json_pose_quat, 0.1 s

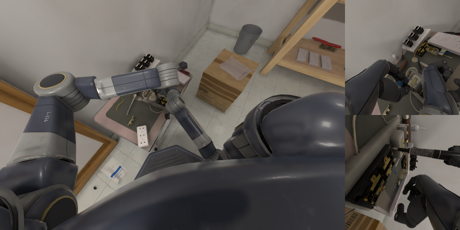R 513 -175 523, 47 -66 -59, 82 58 1, 13, tips 18 27 106, 18 67 108, 7 44 74, -10 40 66, -21 39 59. L 474 -55 607, 5 2 -100, -92 -39 -5, 5, tips 17 -37 124, 24 -55 125, 6 -58 125, -10 -43 56, -22 -42 51. Camera 91 -20 1082, 42 -13 -90, -31 -95 0
{"right": {"position": [0.513, -0.175, 0.523], "rotation": [0.405, 0.411, 0.790, -0.207], "gripper": 0.013, "thumb": [0.018, 0.027, 0.106], "index": [0.018, 0.067, 0.108], "middle": [0.007, 0.044, 0.074], "ring": [-0.010, 0.040, 0.066], "little": [-0.021, 0.039, 0.059]}, "left": {"position": [0.474, -0.055, 0.607], "rotation": [0.020, -0.833, 0.552, -0.014], "gripper": 0.005, "thumb": [0.017, -0.037, 0.124], "index": [0.024, -0.055, 0.125], "middle": [0.006, -0.058, 0.125], "ring": [-0.010, -0.043, 0.056], "little": [-0.022, -0.042, 0.051]}}

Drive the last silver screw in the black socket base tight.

{"right": {"ring": [-0.010, 0.041, 0.066]}, "left": {"position": [0.473, -0.054, 0.603], "rotation": [0.015, -0.682, 0.731, -0.014], "gripper": 0.000, "thumb": [0.017, -0.050, 0.119], "index": [0.022, -0.049, 0.123], "middle": [0.006, -0.048, 0.120], "ring": [-0.011, -0.043, 0.056], "little": [-0.021, -0.041, 0.051]}}
